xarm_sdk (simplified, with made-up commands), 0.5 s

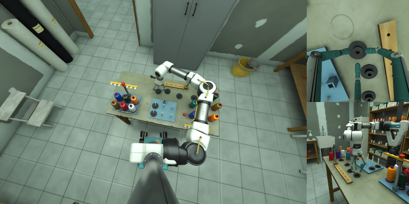R 597 -39 49, 0 0 -100, 57 -82 -1, 44, tips 0 -28 199, 25 14 199, -25 14 199. Base. Camera 78 -4 1031, 36 1 -93, 3 -100 0
arm.set_servo_cartesian([596.9, -38.6, 49.2, -179.7, 0.1, 34.8])
arm.set_gripper_position(214)
arm.move_thumb(0.0, -28.4, 199.2)
arm.move_index(24.7, 14.1, 199.0)
arm.move_middle(-24.6, 13.8, 199.0)
base.move(0.0, 0.0, 0.0)

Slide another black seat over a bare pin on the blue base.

arm.set_servo_cartesian([597.2, -37.6, 20.9, -180.1, -0.1, 35.7])
arm.set_gripper_position(213)
arm.move_thumb(0.0, -27.7, 199.2)
arm.move_index(24.7, 14.2, 199.0)
arm.move_middle(-24.8, 13.8, 199.0)
base.move(-0.1, 0.1, 0.0)
